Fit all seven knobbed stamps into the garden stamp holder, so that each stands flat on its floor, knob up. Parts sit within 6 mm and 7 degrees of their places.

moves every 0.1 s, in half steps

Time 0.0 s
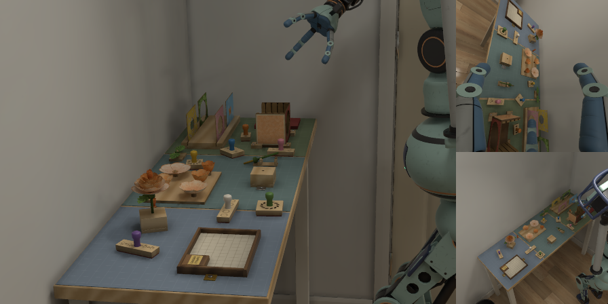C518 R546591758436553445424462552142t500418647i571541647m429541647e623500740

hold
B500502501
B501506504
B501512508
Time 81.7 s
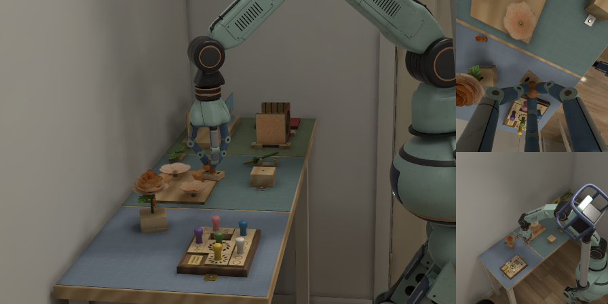C518 R483638654500600500596500473013t500487646i513508645m488507646e553528674

R508508397499478501500
R509508395497478500500
R511510394499478499500
R511514397500478500500
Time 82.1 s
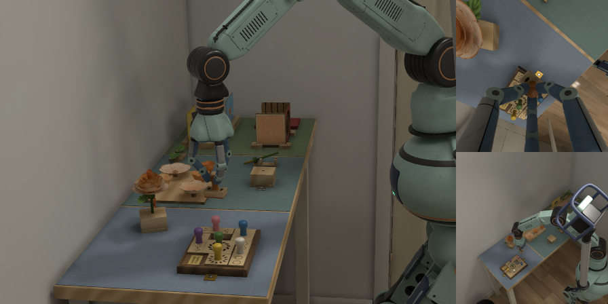C518 R485639631500600500599500489013t500487646i513508645m488507646e553532662

R511524408499480501500
R511532428499484501500
R506544459
R501552487
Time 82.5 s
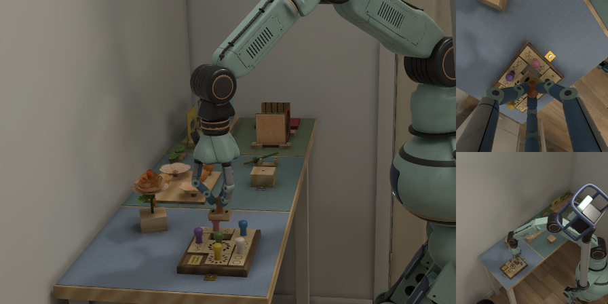C518 R487647615499600500600501501013t500487646i513508645m488507646e551538653

R500546500
R499532501
R499516501
R499506501
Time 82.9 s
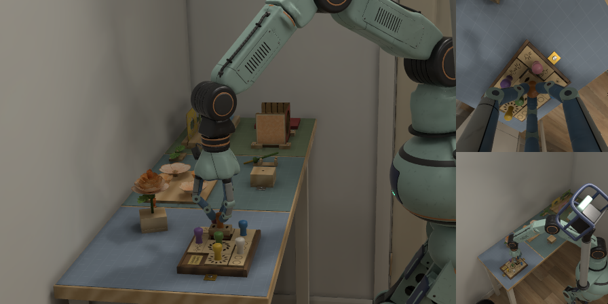C518 R487654615499600500600501501013t500487646i513508645m488507646e549542652

hold
hold
R500502497499500499500
R500506497500500497500
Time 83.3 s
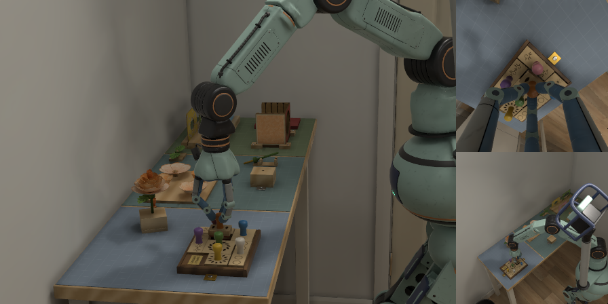C518 R487654615499600499600501501013t500487646i513508645m488507646e549543652

R500508497
R499508499
R500508500
R500510500i479489487m522487484
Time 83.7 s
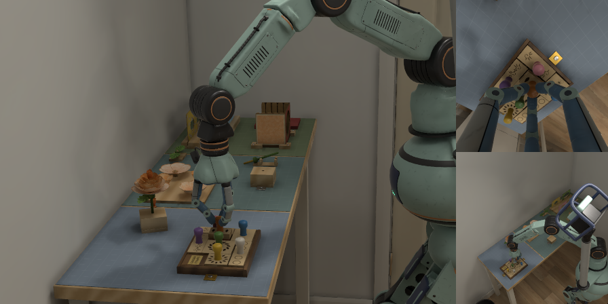C518 R487656614500600499600500501013t500487646i513508645m488507646e548544652

R500512500
R500514500
R500512500
R500510500
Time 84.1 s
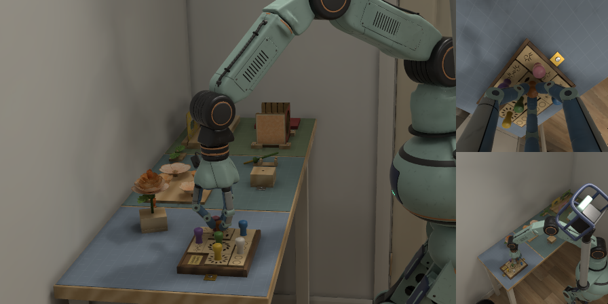C518 R487659614500600499600500501013t500487646i513508646m488507646e547546651

R500506500
R500504500
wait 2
Rt500513493i484491491m517490489
Rt500504498i494497497m506496497
Rt500499500i501500500m499500500
Rt500497500i503501500m498501500
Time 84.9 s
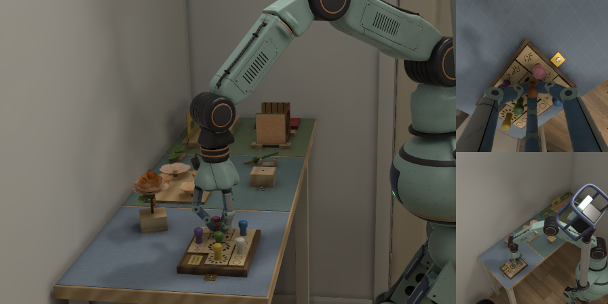C518 R487660614500600499600500501015t500485646i514508646m486508646e547546651

Rt500495500i504502500m496502500
Rt500493500i505503500m495503500
Ri503502500
R500500500t500497501i502501501
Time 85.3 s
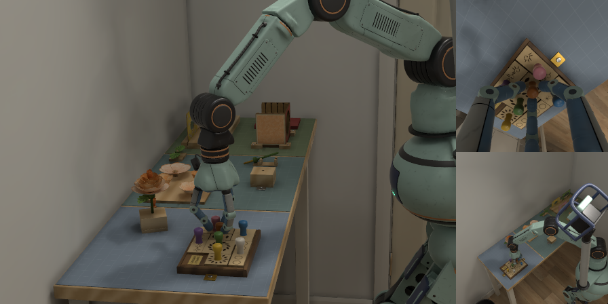C518 R487660614500600499600500501027t500478646i519511646m482511646e547546651

hold
R500492500
R500480500t500498500i502501500m498501500
R500468500
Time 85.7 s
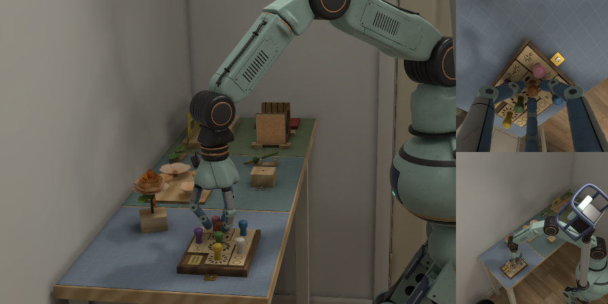C518 R487658614500600499600500501030t500477647i520511647m480512646e547545652

R503456500t500498500m498501500
R506444500
R513436498
R521432495
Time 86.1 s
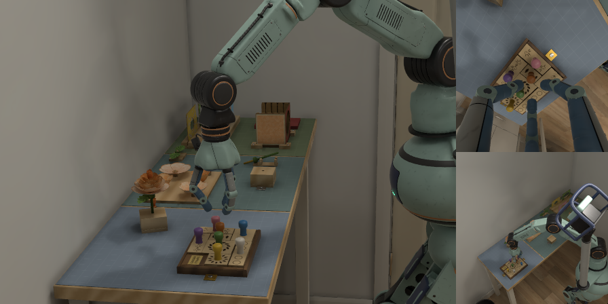C518 R488646614500600499600500501034t500475647i521512647m479513646e551538653

R528432494
R532438492
R532450492
R527464495
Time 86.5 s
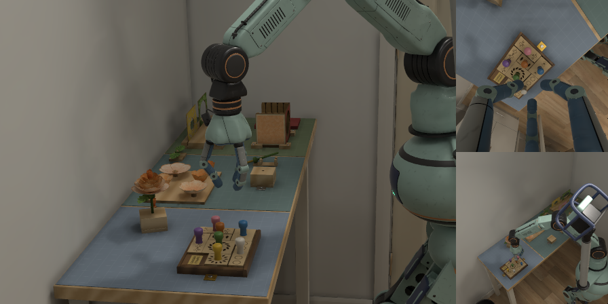C518 R495633613500600499600500501034t500475647i521512647m479513646e559529655

R517478497
R508490497
hold
R500500500
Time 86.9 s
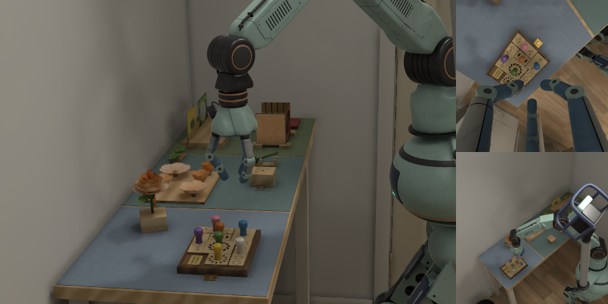C518 R497630612500600499600500501034t500475647i521512647m479513646e561526656

hold
hold
hold
hold
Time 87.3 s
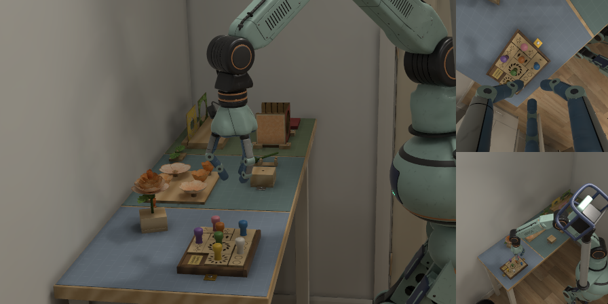C518 R497630612500600499600500501034t500475647i521512647m479513646e561526656

hold
hold
hold
hold
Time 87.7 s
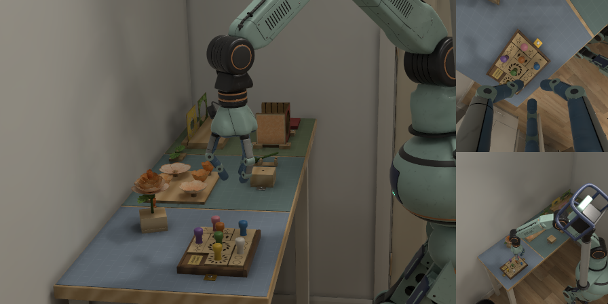C518 R497630612500600499600500501034t500475647i521512647m479513646e561526656

done
